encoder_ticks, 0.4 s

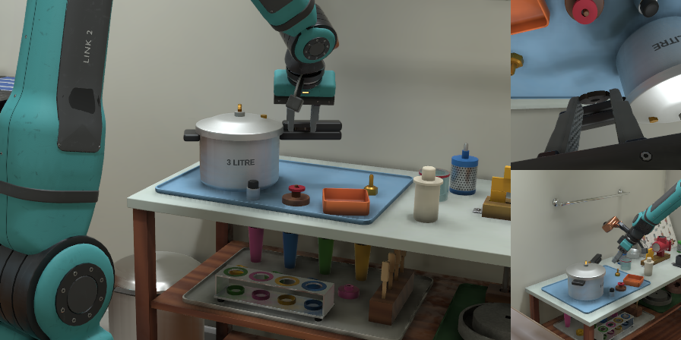R joints 27 6 122 42 30 -70, 686 -242 152, 54 10 -84, -17 99 0, 31. Camera -851 -454 488, 95 19 -27, 20 -98 1
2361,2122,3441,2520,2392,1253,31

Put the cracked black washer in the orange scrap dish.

2434,2177,3430,2360,2423,1333,27
